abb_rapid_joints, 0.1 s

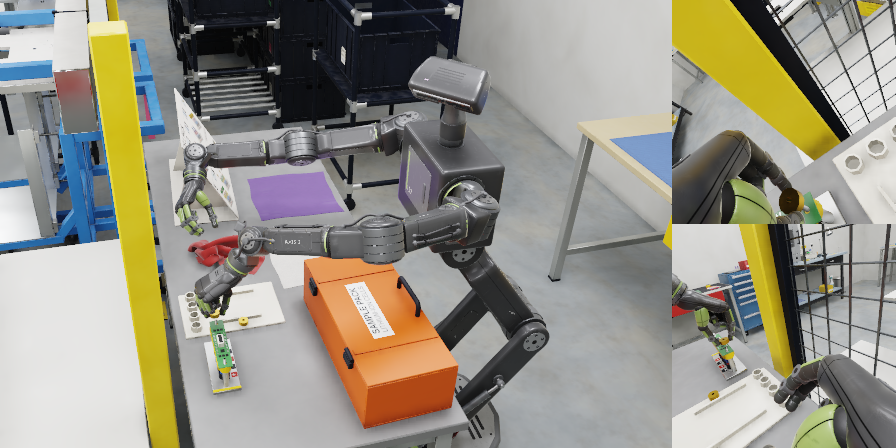R joints 76 17 -42 18 107 -84 -31, 637 -137 142, -39 64 -66, 79 60 12, 40, tips 15 19 125, 24 74 125, 7 74 125, -10 40 66, -22 39 59. L joints 105 29 -119 74 78 -48 57, 658 185 117, -1 -1 -100, -100 -3 1, 11, tips 15 -28 125, 15 -62 126, 7 -45 63, -10 -43 56, -22 -42 51. Torso joints 418. Base. Camera 758 1541 1257, -23 -80 -55, -97 25 3
T_ROB_R: MoveAbsJ [76.1,16.6,-41.9,18.4,106.9,-83.8,-31.1], vmax, fine, tool0;
T_ROB_R: g_MoveTo 39.8;
T_ROB_R: Set_thumb [14.8,19.2,124.7];
T_ROB_R: Set_index [23.7,73.9,125.3];
T_ROB_R: Set_middle [6.5,74.2,125.2];
T_ROB_R: Set_ring [-9.6,40.3,65.7];
T_ROB_R: Set_little [-21.5,38.5,59.3];
T_ROB_L: MoveAbsJ [105.0,29.5,-119.0,74.3,77.9,-48.1,56.6], vmax, fine, tool0;
T_ROB_L: g_MoveTo 10.7;
T_ROB_L: Set_thumb [15.0,-28.0,124.6];
T_ROB_L: Set_index [15.2,-62.4,125.7];
T_ROB_L: Set_middle [6.7,-44.8,62.5];
T_ROB_L: Set_ring [-10.3,-43.3,55.9];
T_ROB_L: Set_little [-21.9,-41.9,51.1];
Set_torso [418.2];
Set_base [0.0,0.0,0.0];

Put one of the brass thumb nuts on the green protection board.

T_ROB_R: g_MoveTo 40.3;
T_ROB_R: Set_thumb [14.9,19.3,124.7];
T_ROB_R: Set_middle [6.6,74.4,125.6];
T_ROB_R: Set_ring [-9.7,40.3,65.4];
T_ROB_R: Set_little [-21.2,38.8,58.6];
T_ROB_L: MoveAbsJ [104.7,29.5,-119.2,74.7,77.3,-47.8,57.3], vmax, fine, tool0;
T_ROB_L: g_MoveTo 0.0;
T_ROB_L: Set_thumb [15.8,-38.2,121.8];
T_ROB_L: Set_index [16.5,-52.7,123.0];
T_ROB_L: Set_ring [-10.4,-43.6,55.7];
T_ROB_L: Set_little [-21.5,-41.9,51.1];
Set_base [0.2,0.2,0.0];
